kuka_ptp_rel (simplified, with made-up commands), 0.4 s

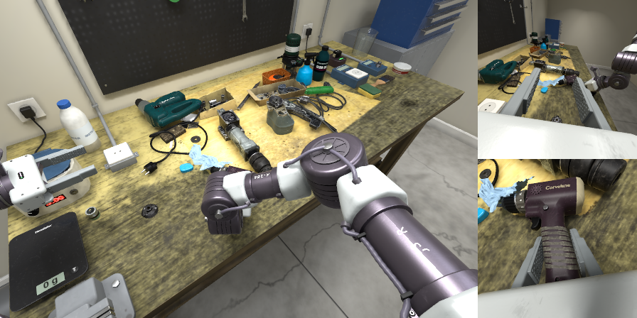R joints 79 -13 -119 84 -67 -55 7, 548 103 880, 73 5 -68, 7 -100 0, 45. L joints -37 53 50 110 -41 35 -133, 426 417 1123, 77 -64 -8, -64 -75 -14, 60. Torso joints 796. Camera 133 18 1507, 67 12 -73, 17 -98 0

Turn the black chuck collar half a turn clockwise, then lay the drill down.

R: PTP_REL {A1 2.68, A2 5.75, A3 0.97, A4 14.27, A5 -0.72, A6 -8.98, A7 -1.78}
R: GRIP(35.1)
L: PTP_REL {A1 7.91, A2 10.10, A3 -11.54, A4 -1.17, A5 0.40, A6 -0.38, A7 4.11}
SET_torso({t1 1.3})
